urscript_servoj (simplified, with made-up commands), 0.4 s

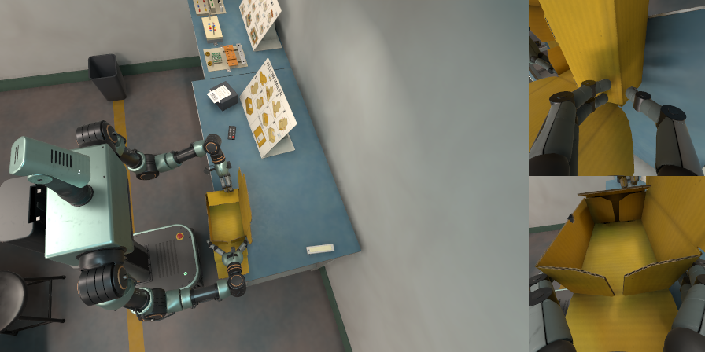R joints 2 11 87 78 -88 3, 437 -97 842, 4 91 -41, 100 -6 -5, 126, tips 0 -90 136, 12 90 137, -12 88 138. L joints 9 5 106 42 -99 -87, 490 120 890, 17 -59 -79, 21 80 -56, 21, tips 0 21 145, 12 -15 145, -12 -19 147. Torso joints 734. Base. Camera 411 -397 2167, 18 38 -91, 96 -26 8
right: servoj([0.0398, 0.2005, 1.5176, 1.3533, -1.5380, 0.0533])
right: rq_move(0)
right: set_thumb([0.000, -0.090, 0.136])
right: set_index([0.012, 0.090, 0.137])
right: set_middle([-0.012, 0.088, 0.138])
left: servoj([0.1541, 0.0803, 1.8419, 0.7259, -1.7256, -1.5131])
left: rq_move(212)
left: set_thumb([0.000, 0.021, 0.145])
left: set_index([0.012, -0.015, 0.145])
left: set_middle([-0.012, -0.019, 0.147])
set_torso([0.734])
set_base([0.000, 0.000, 0.0000])

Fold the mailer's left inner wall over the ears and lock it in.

right: servoj([0.0419, 0.1976, 1.5175, 1.3495, -1.5410, 0.0536])
right: set_thumb([0.000, -0.089, 0.136])
right: set_index([0.012, 0.087, 0.139])
right: set_middle([-0.012, 0.087, 0.138])
left: servoj([0.1261, -0.0477, 1.8344, 0.4524, -1.7322, -1.5658])
left: rq_move(186)
left: set_thumb([0.000, 0.027, 0.145])
left: set_index([0.012, -0.031, 0.148])
left: set_middle([-0.012, -0.025, 0.147])
set_base([0.000, 0.000, -0.0004])
